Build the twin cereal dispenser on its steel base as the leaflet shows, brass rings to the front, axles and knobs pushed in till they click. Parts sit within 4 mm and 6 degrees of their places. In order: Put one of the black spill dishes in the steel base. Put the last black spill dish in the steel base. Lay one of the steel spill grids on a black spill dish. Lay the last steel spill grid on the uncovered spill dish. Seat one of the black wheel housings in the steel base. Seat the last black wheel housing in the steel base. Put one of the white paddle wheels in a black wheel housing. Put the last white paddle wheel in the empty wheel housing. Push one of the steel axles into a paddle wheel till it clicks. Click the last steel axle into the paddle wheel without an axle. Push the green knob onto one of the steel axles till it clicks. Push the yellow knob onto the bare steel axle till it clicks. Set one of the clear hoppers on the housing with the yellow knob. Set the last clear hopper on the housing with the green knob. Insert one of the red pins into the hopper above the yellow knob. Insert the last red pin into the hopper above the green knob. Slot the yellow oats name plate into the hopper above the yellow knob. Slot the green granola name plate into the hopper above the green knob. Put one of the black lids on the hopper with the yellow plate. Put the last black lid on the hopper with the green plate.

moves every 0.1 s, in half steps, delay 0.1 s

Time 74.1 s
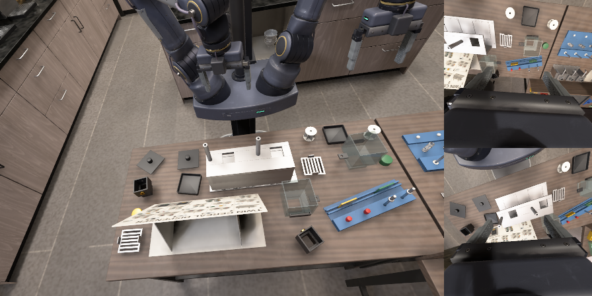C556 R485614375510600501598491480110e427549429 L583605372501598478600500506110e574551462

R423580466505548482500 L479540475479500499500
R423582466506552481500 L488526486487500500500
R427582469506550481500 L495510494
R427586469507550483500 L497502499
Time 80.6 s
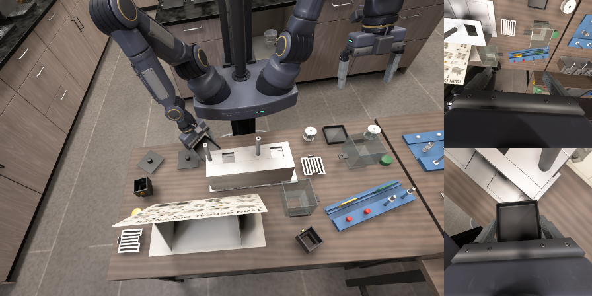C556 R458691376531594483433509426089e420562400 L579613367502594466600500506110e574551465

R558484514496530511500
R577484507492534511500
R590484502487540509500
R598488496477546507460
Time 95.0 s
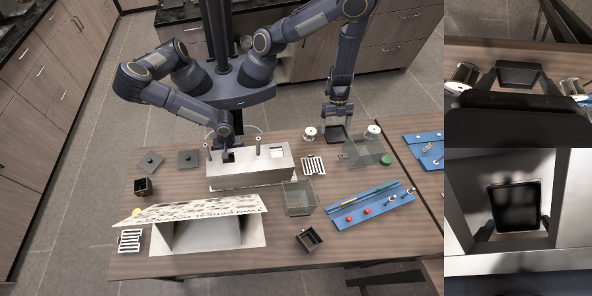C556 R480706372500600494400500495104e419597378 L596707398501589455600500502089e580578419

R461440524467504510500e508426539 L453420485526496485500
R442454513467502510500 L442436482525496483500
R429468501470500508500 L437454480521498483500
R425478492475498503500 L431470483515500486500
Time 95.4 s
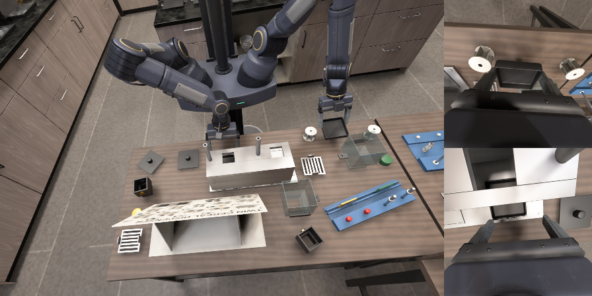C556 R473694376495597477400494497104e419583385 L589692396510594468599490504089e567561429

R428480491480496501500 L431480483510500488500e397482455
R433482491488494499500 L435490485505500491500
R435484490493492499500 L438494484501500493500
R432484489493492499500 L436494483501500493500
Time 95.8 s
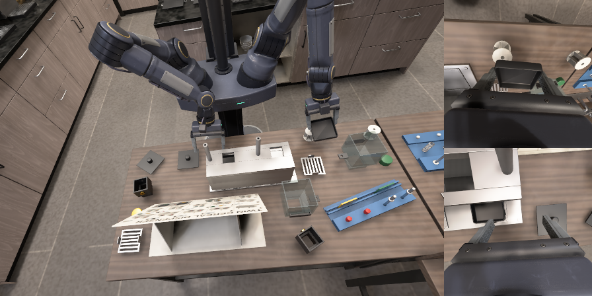C556 R458690374495593463400493495104e410576392 L575688392518595476598482503089e548557422

R415482482492490497500 L416500475497498495500
R393478473492488497500 L394508465492496497500
R381478467491490495500 L382516460486496503500e356534475
R380480465490490494500 L382524460481498512500
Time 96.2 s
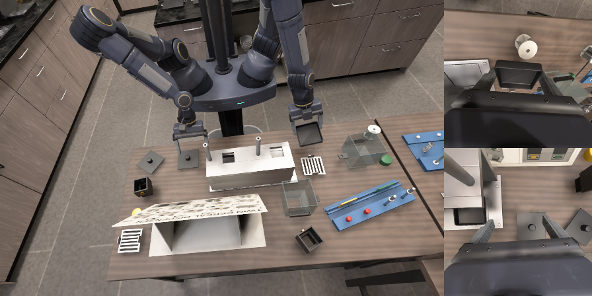C556 R438686369500591458401494488104e393568410 L555688385523594473597478506089e514561414

R381484463490492494500 L385532461480500519500
R380486456488494495500 L390536463479504521500e402554486
R386488454488498495500 L412530472481506520500e424552486
R387490451488500493500 L437524480485506519500e451540486
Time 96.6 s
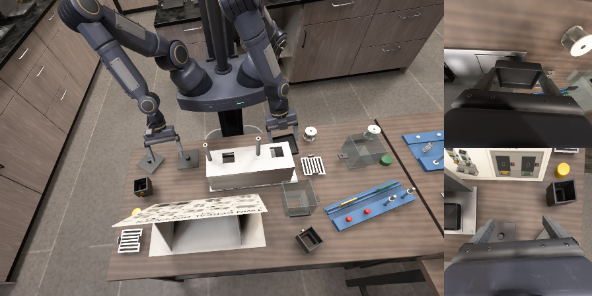C556 R416683361506588452402498483104e386565421 L534694378514592462599489508089e497569412

R392494439488502495500 L458516487491506513500e476526487
R402500428490504494500 L476510492495504509500e489516492
R419504408492506497500 L489504496e497508495
R437510395495506498500 L498502501499500503500e501504497
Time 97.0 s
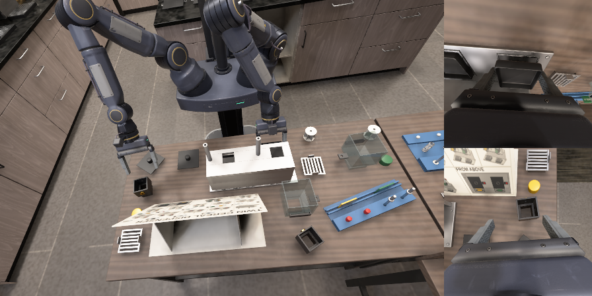C556 R393682349510583446401501484104e380568423 L524698375504589455600499505089e490575410

R459512384497508499500 Le502500499
R474516379500510500500
R490518380501510502500
R500518386502510504500
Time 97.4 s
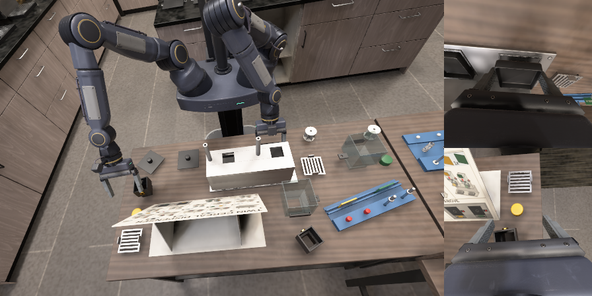C556 R382686322508583444401502490104e391577400 L524699374503589455600500505089e489576409

R507516405502508504500
R510510426502506504500
R508506454
R506502472501504502500
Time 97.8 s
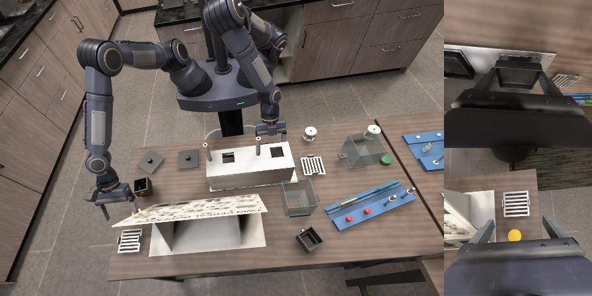C556 R382690305504584446400501494104e402585389 L524699374503589455600500505089e489576410

R504500489
hold
R501498502498500501500
hold
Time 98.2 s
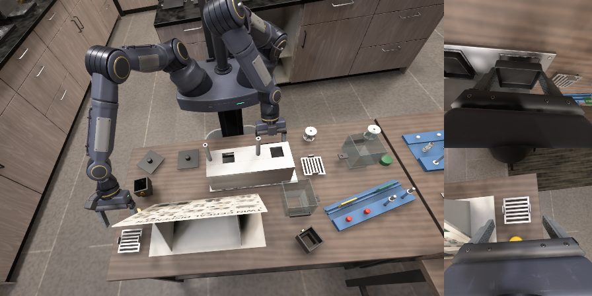C556 R383690301502584446400500496104e405587386 L524698375503589455600500505089e489576410

hold
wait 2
R504496503 L504500503
hold
hold
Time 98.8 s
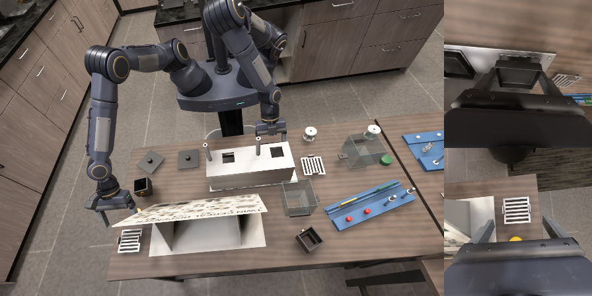C556 R383690301502584446400500496104e405587386 L524699375503589455600500505089e489576409

hold
L504510489496500504500
L504518480490500507500
L505520479490500507500
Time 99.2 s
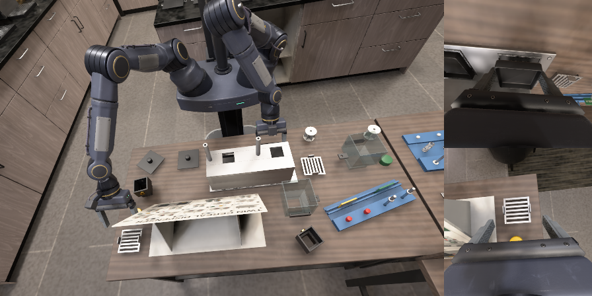C556 R383690301502584446400500496104e405587386 L524699374502589454600501505089e489577408

L502514486494500505500
L501512493
L503514501
L508510507
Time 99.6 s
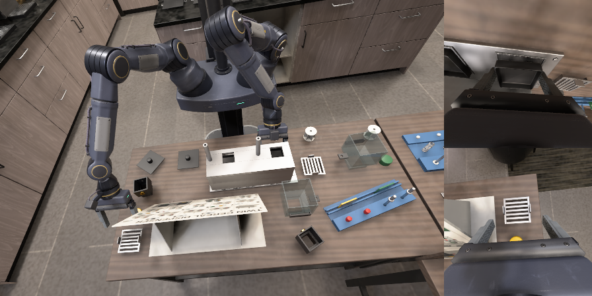C556 R383690301502584446400500496104e405587386 L524703370498587450600505505089e489584402

L510504511
L508504507504500496500
L504508504511500490500
L504508503509500491500e481504512
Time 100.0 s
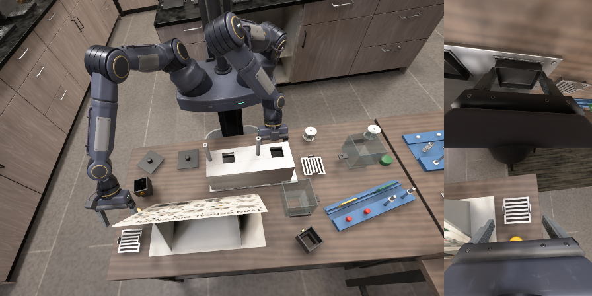C556 R383690301502584446400500496104e405587386 L525705371499587451600504505089e488585402

L501506502504500496500e481512507
L500504500e486512503
Le496506497
hold
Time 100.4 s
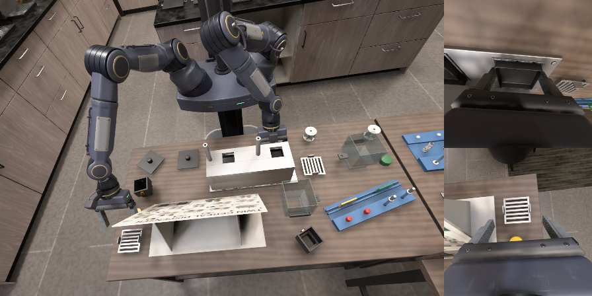C556 R383690301502584446400500496104e405587386 L525706371503589454600500506089e485586404

hold
R505516491 L501502502500500500515
R508534480500502500500
R509546473 L501500502
